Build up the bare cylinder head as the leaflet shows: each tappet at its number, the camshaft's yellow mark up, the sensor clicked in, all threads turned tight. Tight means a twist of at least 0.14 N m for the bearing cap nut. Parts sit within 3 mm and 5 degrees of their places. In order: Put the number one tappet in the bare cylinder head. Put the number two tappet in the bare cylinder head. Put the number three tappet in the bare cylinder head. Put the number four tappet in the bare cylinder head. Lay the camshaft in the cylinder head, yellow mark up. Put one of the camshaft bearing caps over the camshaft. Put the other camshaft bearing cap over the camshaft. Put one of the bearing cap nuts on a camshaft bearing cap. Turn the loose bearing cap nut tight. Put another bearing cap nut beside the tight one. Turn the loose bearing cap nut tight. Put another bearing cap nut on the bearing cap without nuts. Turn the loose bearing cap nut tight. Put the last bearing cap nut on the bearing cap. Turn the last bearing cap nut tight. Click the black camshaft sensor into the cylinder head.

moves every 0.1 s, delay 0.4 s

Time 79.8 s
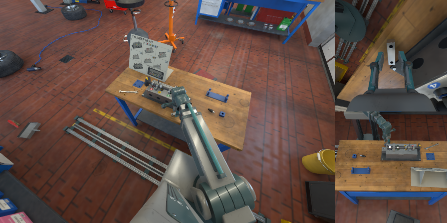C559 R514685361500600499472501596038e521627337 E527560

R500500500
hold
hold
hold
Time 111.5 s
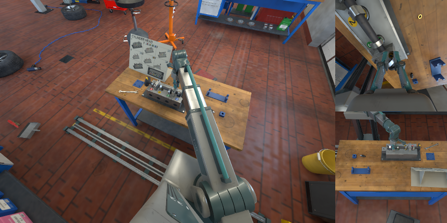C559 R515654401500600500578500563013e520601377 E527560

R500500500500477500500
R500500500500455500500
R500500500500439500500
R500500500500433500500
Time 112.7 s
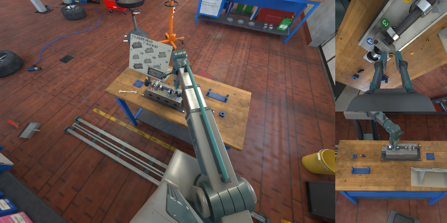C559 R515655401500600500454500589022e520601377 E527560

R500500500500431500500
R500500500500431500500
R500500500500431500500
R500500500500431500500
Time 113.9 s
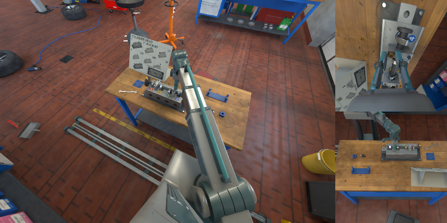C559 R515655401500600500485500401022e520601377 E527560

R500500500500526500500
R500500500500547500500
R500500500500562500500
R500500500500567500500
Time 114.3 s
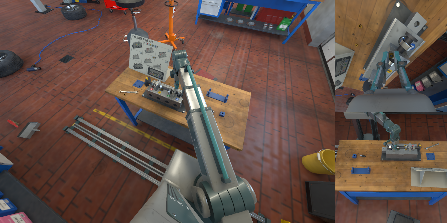C559 R515655401500600500514500401013e520601377 E527560

R500500500500568500500
R500500500500568500500
R500500500500568500500
R500500500499568500500
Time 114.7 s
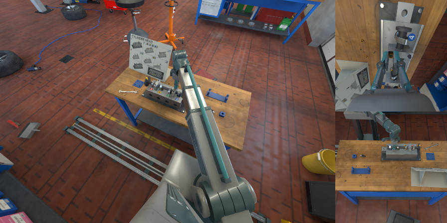C559 R515655401500600500460500408013e520601377 E527560

R500500500500568500500
R500500500500568500500
R500500500500569500500
R500500500500569500500
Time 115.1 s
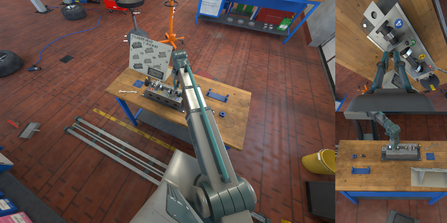C559 R515655401500600500405500468012e520601377 E527560

R500500500500569500500
R500500500500568500500
R500500500500568500500
R500500500500568500500
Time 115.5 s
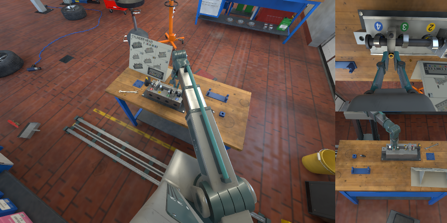C559 R515655401500600500412500548012e520601377 E527560

R500500500500568500500
R500500500500568500500
R500500500500568500500
R500500500500565500500
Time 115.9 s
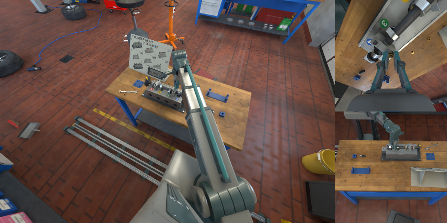C559 R515655401500600500476500597012e520601377 E527560

R500500500500546500500
hold
hold
hold
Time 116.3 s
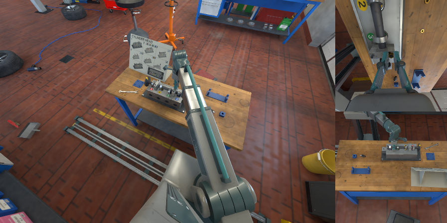C559 R515655401500600500555500583012e520601377 E527560

hold
R500500500500500500510
R500500500500500500509
hold
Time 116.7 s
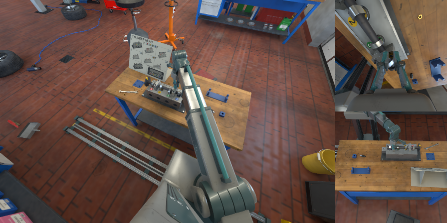C559 R515655401500600500577500563012e520601377 E527560

hold
R500500500500496500500
R500500500500477500500
R500500500500455500500
R500500500500439500500
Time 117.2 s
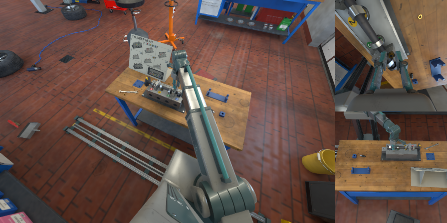C559 R515655401500600500578500563022e520601377 E527560

R500500500500433500500
R500500500500431500500
R500500500500431500500
R500500500500431500500
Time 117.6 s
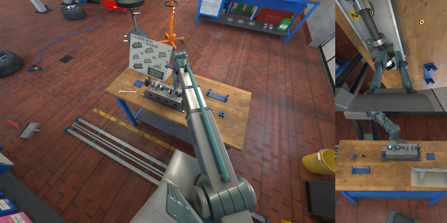C559 R515655401500600500561500580022e520601377 E527560

R500500500500431500500
R500500500500431500500
R500500500500431500500
R500500500500431500500
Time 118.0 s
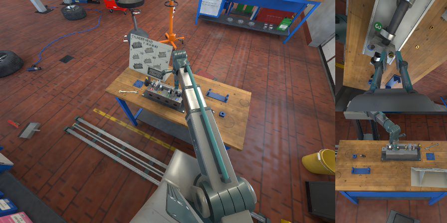C559 R515655401500600500483500599022e520601377 E527560

R500500500500431500500
R500500500500431500500
R500500500500431500500
R500500500500431500500
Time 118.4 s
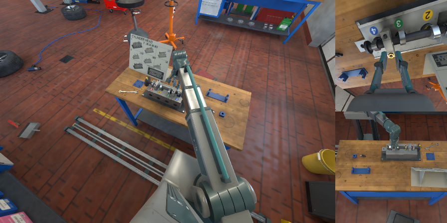C559 R515655401500600500415500553022e520601377 E527560

R500500500500431500500
R500500500500432500500
R500500500500432500500
R500500500500431500500
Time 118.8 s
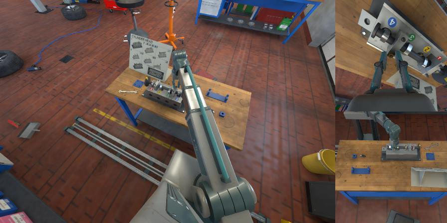C559 R515655401500600500404500473022e520601377 E527560

R500500500500435500485
R500500500500454500500
hold
R500500500500494500500
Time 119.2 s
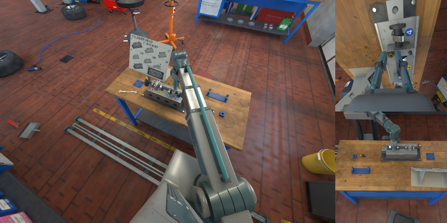C559 R515655401500600500455500410022e520601377 E527560

R500500500500506500500
R500500500500526500500
R500500500500547500500
R500500500500561500500
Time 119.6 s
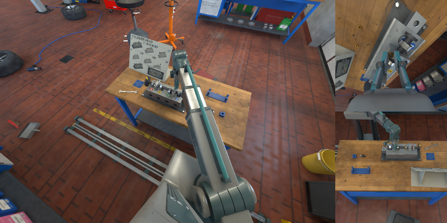C559 R515655401500600500514500401013e520601377 E527560

R500500500500566500500
R500500500500567500500
R500500500500567500500
R500500500500567500500
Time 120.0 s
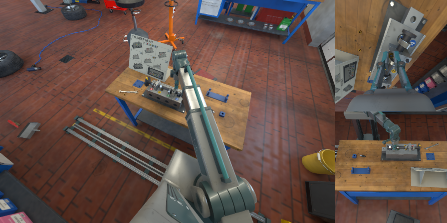C559 R515655401500600500489500401013e520601377 E527560

R500500500499567500500
R500500500499568500500
R500500500500568500500
R500500500500568500500
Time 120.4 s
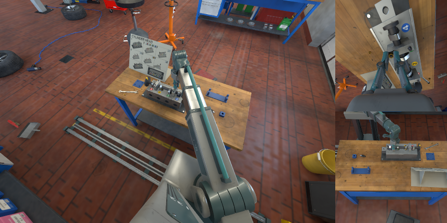C559 R515655401500600500421500439012e520601377 E527560

R500500500500567500500
R500500500500567500500
R500500500500567500500
R500500500500568500500
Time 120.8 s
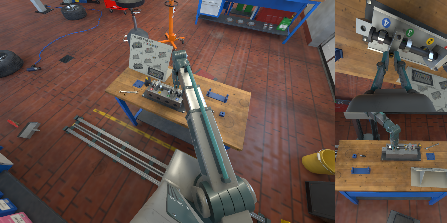C559 R515655401500600500401500516012e520601377 E527560

R500500500500568500500
R500500500500568500500
R500500500500567500500
R500500500500563500500
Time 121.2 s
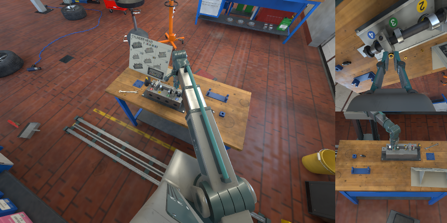C559 R515655401500600500444500583012e520602377 E527560

R500500500500557500500
R500500500500545500500
R500500500500533500500
R500500500500519500500
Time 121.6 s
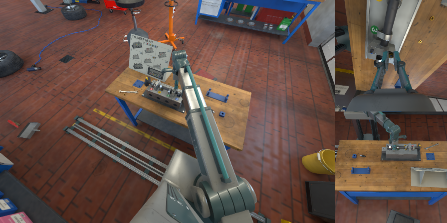C559 R515655401500600500523500597012e520602377 E527560

hold
hold
hold
R500500500500501500513
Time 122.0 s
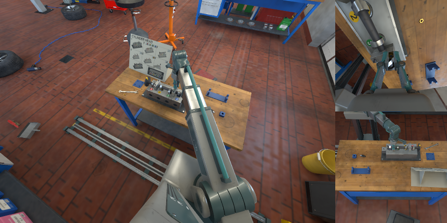C559 R515655401500600500573500568013e520602377 E527560

hold
hold
hold
R500497500500499500500
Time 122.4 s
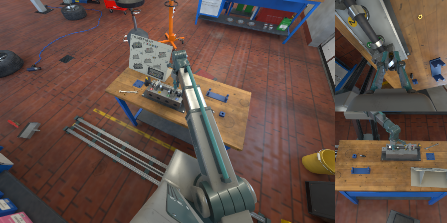C559 R515655401500600500578500563013e520602377 E527560

R500483500500493500500
R501470502500485500500
R503471512500471500500
R506485523500459500500
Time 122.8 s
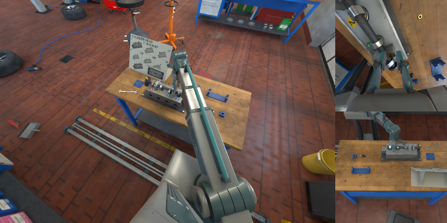C559 R515655401500600500578500563026e520602377 E527560

R509508533500450500500
R510525536500447500500
R510535536500447500500
R509537536500447500500
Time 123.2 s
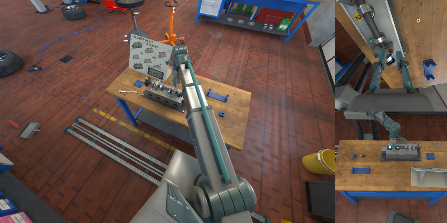C559 R515647402500600500567500574026e520595378 E527560

R510538536500447500500
R510538536501446500500
R510538536501446500500
R509538534501449500500
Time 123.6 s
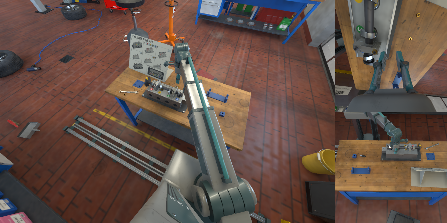C559 R518653414500600500511500599026e522600390 E527560

R508538529500461500500
R506535521500475500500
R503524512500487500500
hold
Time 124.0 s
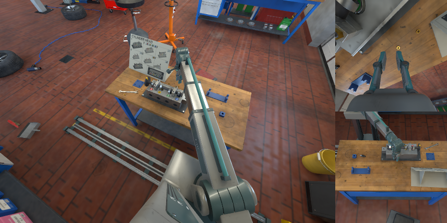C559 R522666427500600500449500586026e525611402 E527560

hold
hold
R500513499500499500500
R500526498500498500500
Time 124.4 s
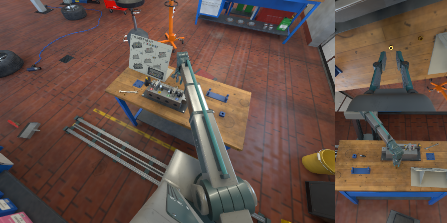C559 R524679435500600499421500561026e527622411 E527560

R501531498
R501526499
R500516499
R500509500
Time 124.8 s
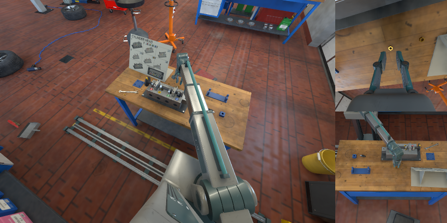C559 R524681435500600500419500559026e527623411 E527560

hold
hold
R500500500
R500500500500499500481
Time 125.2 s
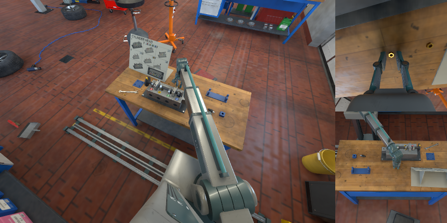C559 R524690435500600500419500558026e527631410 E527560

hold
hold
hold
hold
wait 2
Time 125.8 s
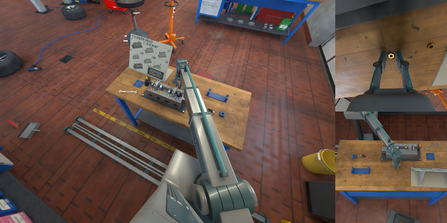C559 R524690435500600500418500558026e527632410 E527560

hold
hold
hold
hold
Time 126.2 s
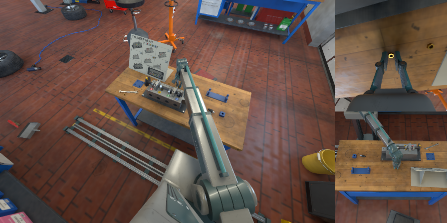C559 R524690435500600500418500558013e527632410 E527560

hold
R500483500500495500500
R500467499500487500500
R499455497500472500500
R498454494500458500500
R496457490500448500500
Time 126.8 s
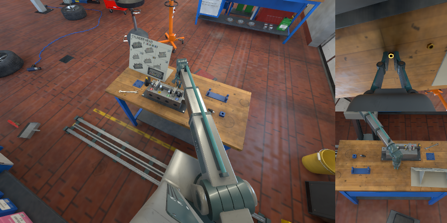C559 R524690435500600500418500557013e527632410 E527560

R495459485500445500500
R493461479500445500500
R492465475500445500500
R490469470500445500500
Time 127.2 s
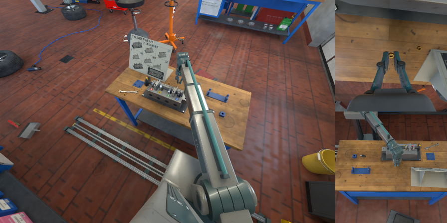C559 R524676434500600500403500524013e527621409 E527560

R489473467500444500500
R488476464500444500500
R488479463500444500500
R487481462499445500500
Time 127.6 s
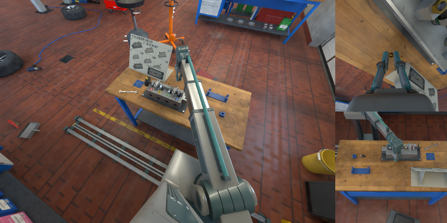C559 R521662426500600500409500459013e525609403 E527560

R487482462499445500500
R487482461500444500500
R487484460500445500500
R487490460500447500500
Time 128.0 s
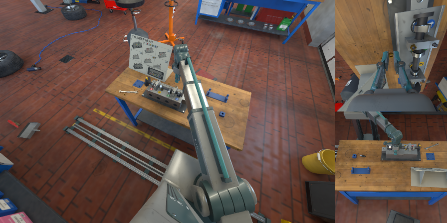C559 R517654414500600500455500411013e522601391 E527560

R487498462500453500500
R490508471499468500500
R494515481
R497513491
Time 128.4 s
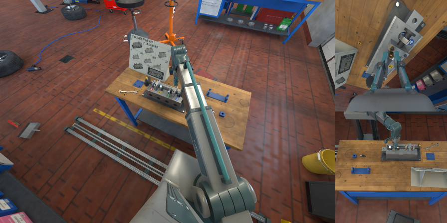C559 R513647400500600500521500402013e518596377 E527560

R499508497
hold
hold
hold
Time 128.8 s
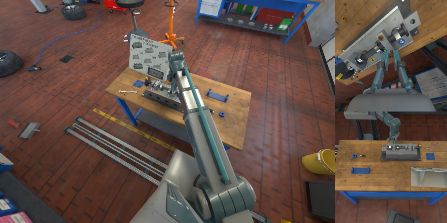C559 R509650390500600500554500416013e515597367 E527560

hold
R500502500
R500504500
R500505500
R500505500
R500505500
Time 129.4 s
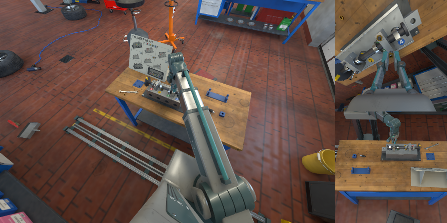C559 R509651390500600500554500416013e515599366 E527560

R500504500
R500503500
hold
hold
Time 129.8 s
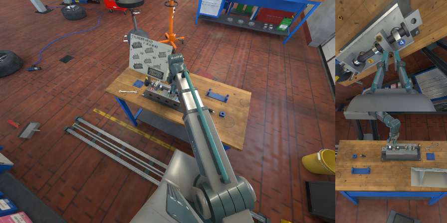C559 R509653390500600500554500416013e515600366 E527560

R500501500500523500500
R500500500500546500500
R500500500500563500500
R500500500500567500500
R500500500500568500500
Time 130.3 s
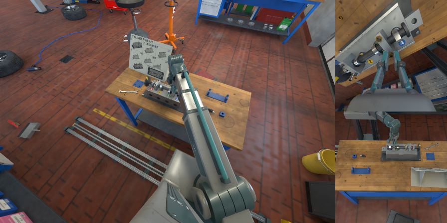C559 R509654390500600500554500416013e515601366 E527560

R500500500500568500500
R500500500500568500500
R500500500500568500500
R500500500500568500500
